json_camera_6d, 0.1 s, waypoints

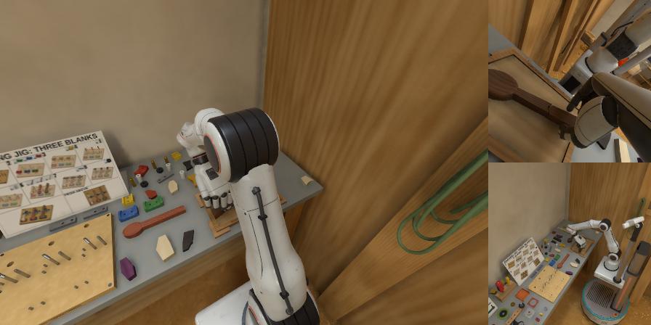R -90 164 765, -1 76 65, 60 53 -60, 19, tips 21 38 176, 21 96 178, 9 61 105, -14 57 94, -30 56 84. Base. Camera 672, 0 -75 -66
{"arm": {"position": [-0.090, 0.164, 0.765], "rotation": [0.800, -0.388, 0.458, 0.600, 0.526, -0.603], "gripper": 0.019, "thumb": [0.021, 0.038, 0.176], "index": [0.021, 0.096, 0.178], "middle": [0.009, 0.061, 0.105], "ring": [-0.014, 0.057, 0.094], "little": [-0.030, 0.056, 0.084]}, "base": [0.000, 0.000, 0.000]}

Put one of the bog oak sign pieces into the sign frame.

{"arm": {"position": [-0.100, 0.155, 0.744], "rotation": [0.727, -0.445, 0.523, 0.687, 0.477, -0.549], "gripper": 0.025, "thumb": [0.022, 0.032, 0.176], "index": [0.022, 0.101, 0.178], "middle": [0.009, 0.062, 0.105], "ring": [-0.014, 0.057, 0.094], "little": [-0.030, 0.056, 0.084]}, "base": [0.000, -0.001, 0.000]}
